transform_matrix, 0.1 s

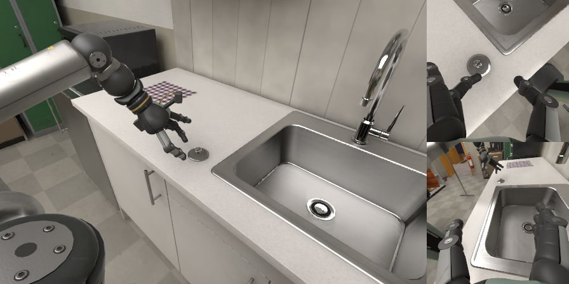R 582 -58 1089, -18 91 -36, 98 18 -4, 126, tips 0 -75 145, 23 74 147, 0 74 147, -23 74 147. L 437 484 986, 40 -41 -82, -70 -71 1, 59, tips 0 39 145, 23 -102 130, 0 -38 147, -23 -102 130. Camera 117 62 1374, 59 56 -58, 69 -73 0
right matrix: -0.031 0.982 -0.185 0.582 0.360 0.183 0.915 -0.058 0.933 -0.038 -0.359 1.089; gripper: 0.126; thumb: 0.000 -0.075 0.145; index: 0.023 0.074 0.147; middle: 0.000 0.074 0.147; ring: -0.023 0.074 0.147
left matrix: 0.586 -0.703 0.404 0.437 -0.573 -0.711 -0.407 0.484 0.574 0.007 -0.819 0.986; gripper: 0.059; thumb: 0.000 0.039 0.145; index: 0.023 -0.102 0.130; middle: 0.000 -0.038 0.147; ring: -0.023 -0.102 0.130

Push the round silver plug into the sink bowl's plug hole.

right matrix: -0.031 0.982 -0.184 0.582 0.359 0.183 0.915 -0.058 0.933 -0.037 -0.359 1.089
left matrix: 0.587 -0.703 0.401 0.461 -0.571 -0.711 -0.411 0.490 0.574 0.012 -0.819 0.981; gripper: 0.046; thumb: 0.000 0.031 0.145; index: 0.023 -0.103 0.130; middle: 0.000 -0.030 0.147; ring: -0.023 -0.103 0.130
